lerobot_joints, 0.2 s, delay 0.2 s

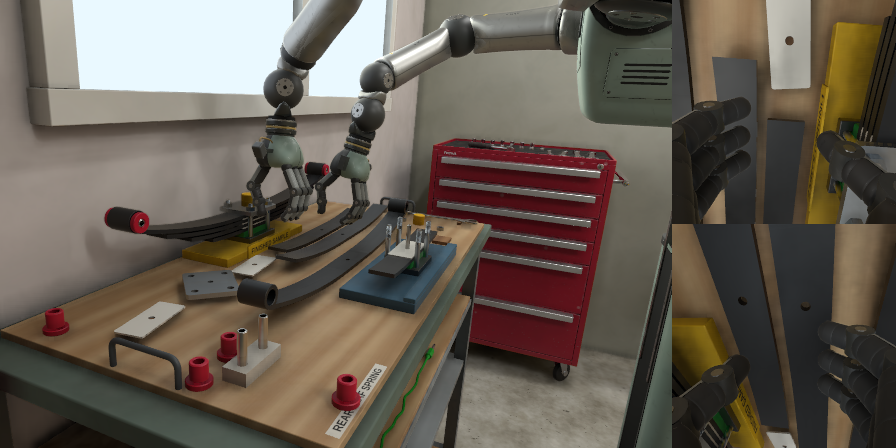R joints 90 21 -115 89 -50 -6 -21, 592 -44 74, 21 19 -96, -98 5 -20, 51, tips 0 -35 145, 23 34 147, 0 33 147, -23 33 147. L joints 98 8 -127 63 -67 20 -34, 636 149 112, -2 12 -99, 100 0 -2, 50, tips 0 34 145, 23 -33 147, 0 -33 146, -23 -33 146. Torso joints 808. Base. Camera 150 967 343, 39 -89 -26, -91 -41 5
{"right_j1.pos": 90.4, "right_j2.pos": 20.7, "right_j3.pos": -114.8, "right_j4.pos": 88.8, "right_j5.pos": -50.3, "right_j6.pos": -6.2, "right_j7.pos": -20.9, "right_grip.pos": 40, "right_thumb_x.pos": 0.0, "right_thumb_y.pos": -35.2, "right_thumb_z.pos": 144.8, "right_index_x.pos": 23.0, "right_index_y.pos": 33.6, "right_index_z.pos": 146.5, "right_middle_x.pos": 0.0, "right_middle_y.pos": 33.4, "right_middle_z.pos": 146.7, "right_ring_x.pos": -23.0, "right_ring_y.pos": 33.3, "right_ring_z.pos": 146.9, "left_j1.pos": 98.3, "left_j2.pos": 8.0, "left_j3.pos": -127.5, "left_j4.pos": 63.0, "left_j5.pos": -67.2, "left_j6.pos": 20.1, "left_j7.pos": -34.4, "left_grip.pos": 40, "left_thumb_x.pos": 0.0, "left_thumb_y.pos": 34.3, "left_thumb_z.pos": 144.7, "left_index_x.pos": 23.0, "left_index_y.pos": -32.8, "left_index_z.pos": 146.6, "left_middle_x.pos": 0.0, "left_middle_y.pos": -33.3, "left_middle_z.pos": 146.4, "left_ring_x.pos": -23.0, "left_ring_y.pos": -32.8, "left_ring_z.pos": 146.3, "t1.pos": 807.6, "forward.pos": 0.0, "left.pos": 0.0, "turn_left.pos": 0.0}

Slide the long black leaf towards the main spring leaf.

{"right_j1.pos": 92.2, "right_j2.pos": 20.5, "right_j3.pos": -116.8, "right_j4.pos": 89.5, "right_j5.pos": -49.1, "right_j6.pos": -5.1, "right_j7.pos": -19.7, "right_grip.pos": 40, "right_thumb_x.pos": 0.0, "right_thumb_y.pos": -35.5, "right_thumb_z.pos": 144.7, "right_index_x.pos": 23.0, "right_index_y.pos": 33.5, "right_index_z.pos": 146.5, "right_middle_x.pos": 0.0, "right_middle_y.pos": 33.6, "right_middle_z.pos": 146.6, "right_ring_x.pos": -23.0, "right_ring_y.pos": 33.0, "right_ring_z.pos": 146.9, "left_j1.pos": 98.7, "left_j2.pos": 8.1, "left_j3.pos": -127.3, "left_j4.pos": 63.3, "left_j5.pos": -67.5, "left_j6.pos": 20.3, "left_j7.pos": -34.4, "left_grip.pos": 40, "left_thumb_x.pos": 0.0, "left_thumb_y.pos": 34.8, "left_thumb_z.pos": 144.8, "left_index_x.pos": 23.0, "left_index_y.pos": -32.6, "left_index_z.pos": 146.9, "left_middle_x.pos": 0.0, "left_middle_y.pos": -33.8, "left_middle_z.pos": 146.4, "left_ring_x.pos": -23.0, "left_ring_y.pos": -32.7, "left_ring_z.pos": 146.6, "t1.pos": 803.7, "forward.pos": 0.0, "left.pos": -0.1, "turn_left.pos": 0.0}
